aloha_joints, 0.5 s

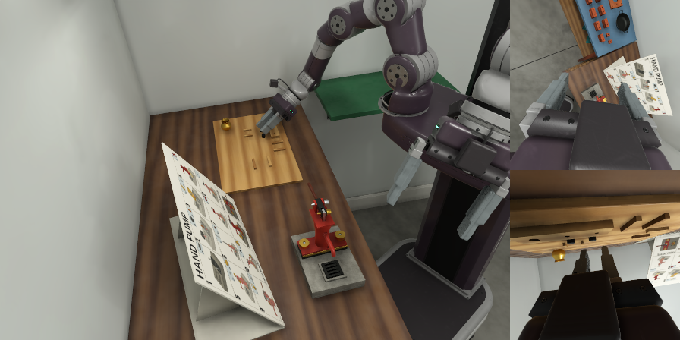R joints 89 22 82 51 -92 -52 -149, 245 -585 51, 79 -21 -58, 26 97 0, 25. L joints -6 9 -3 102 0 41 36, 517 140 403, 51 -5 -86, 42 -86 30, 94. Torso joints 694. Base. Camera 909 292 815, -43 -62 -66, -77 63 -8
[-0.103, 0.163, -0.052, 1.779, -0.001, 0.718, 0.624, 1.00, 1.548, 0.379, 1.435, 0.896, -1.613, -0.905, -2.606, 0.27, 0.694, 0.000, 0.000, 0.000]

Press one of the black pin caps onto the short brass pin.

[-0.103, 0.163, -0.052, 1.779, -0.001, 0.718, 0.624, 1.00, 1.547, 0.439, 1.445, 0.852, -1.578, -0.903, -2.647, 0.27, 0.694, 0.000, 0.000, 0.000]
